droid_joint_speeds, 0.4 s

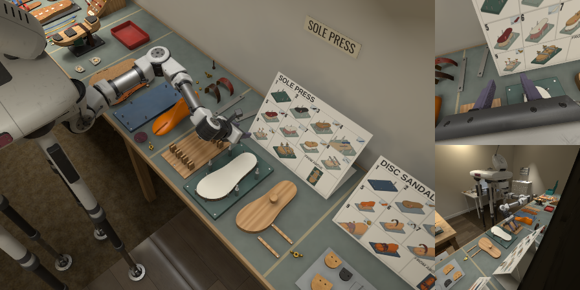R joints -5 95 92 111 -47 -100 76, 701 -358 981, 75 1 -66, 1 -100 0, 53. Torso joints 640. Base. Camera 72 -943 2043, 39 45 -80, 75 -66 -1

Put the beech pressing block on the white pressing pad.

[0.40, -0.03, 0.03, -0.25, 0.09, 0.15, 0.15, 0.52, 0.000, 0.000, 0.000, 0.000]
